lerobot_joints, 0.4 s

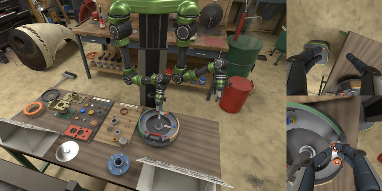R joints -50 4 117 -36 -99 -128, 391 52 102, 0 0 -100, -97 25 0, 9, tips 0 -14 147, 12 11 147, -12 15 149. L joints 57 -5 139 34 -106 142, 307 454 168, 1 -1 -100, 100 0 1, 61, tips 0 40 145, 12 -39 147, -12 -39 147. Torso joints 625. Base. Camera 1207 -6 998, -73 -5 -68, -5 100 -1
{"right_j1.pos": -50.2, "right_j2.pos": 3.8, "right_j3.pos": 116.7, "right_j4.pos": -35.9, "right_j5.pos": -98.7, "right_j6.pos": -128.1, "right_grip.pos": 7, "right_thumb_x.pos": 0.0, "right_thumb_y.pos": -13.7, "right_thumb_z.pos": 146.9, "right_index_x.pos": 11.5, "right_index_y.pos": 10.5, "right_index_z.pos": 147.1, "right_middle_x.pos": -11.5, "right_middle_y.pos": 14.5, "right_middle_z.pos": 148.6, "left_j1.pos": 56.7, "left_j2.pos": -4.7, "left_j3.pos": 138.9, "left_j4.pos": 34.4, "left_j5.pos": -106.1, "left_j6.pos": 141.9, "left_grip.pos": 49, "left_thumb_x.pos": 0.0, "left_thumb_y.pos": 39.7, "left_thumb_z.pos": 145.5, "left_index_x.pos": 11.5, "left_index_y.pos": -38.8, "left_index_z.pos": 146.6, "left_middle_x.pos": -11.5, "left_middle_y.pos": -38.8, "left_middle_z.pos": 146.5, "t1.pos": 625.2, "forward.pos": 0.0, "left.pos": 0.0, "turn_left.pos": 0.0}

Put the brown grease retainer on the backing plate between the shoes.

{"right_j1.pos": -49.9, "right_j2.pos": 4.0, "right_j3.pos": 117.8, "right_j4.pos": -35.9, "right_j5.pos": -99.7, "right_j6.pos": -129.1, "right_grip.pos": 12, "right_thumb_x.pos": 0.0, "right_thumb_y.pos": -19.1, "right_thumb_z.pos": 145.6, "right_index_x.pos": 11.5, "right_index_y.pos": 18.4, "right_index_z.pos": 146.6, "right_middle_x.pos": -11.5, "right_middle_y.pos": 17.9, "right_middle_z.pos": 146.8, "left_j1.pos": 56.7, "left_j2.pos": -4.8, "left_j3.pos": 138.9, "left_j4.pos": 34.4, "left_j5.pos": -106.0, "left_j6.pos": 141.8, "left_grip.pos": 49, "left_thumb_x.pos": 0.0, "left_thumb_y.pos": 39.7, "left_thumb_z.pos": 145.5, "left_index_x.pos": 11.5, "left_index_y.pos": -38.9, "left_index_z.pos": 146.6, "left_middle_x.pos": -11.5, "left_middle_y.pos": -39.5, "left_middle_z.pos": 146.5, "t1.pos": 625.5, "forward.pos": 0.0, "left.pos": 0.1, "turn_left.pos": 0.0}
